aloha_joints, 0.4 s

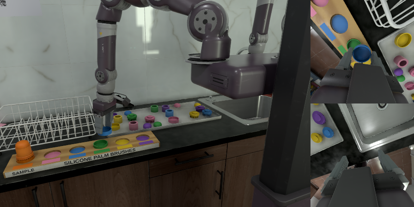R joints 12 9 51 114 -5 -1 5, 327 -244 200, 12 -3 -99, -21 -98 0, 94. L joints 48 57 17 98 -2 -2 2, 329 488 90, 11 12 -99, 75 -67 0, 57. Torso joints 916. Base. Camera -492 553 451, 89 -32 -31, -34 -94 -2
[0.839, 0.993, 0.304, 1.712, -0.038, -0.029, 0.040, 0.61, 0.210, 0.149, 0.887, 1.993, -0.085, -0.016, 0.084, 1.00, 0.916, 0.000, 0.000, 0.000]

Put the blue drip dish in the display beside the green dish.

[0.996, 1.127, 0.190, 1.457, 0.024, 0.205, -0.023, 0.55, 0.211, 0.152, 0.883, 1.993, -0.086, -0.016, 0.085, 1.00, 0.916, 0.000, 0.000, 0.000]
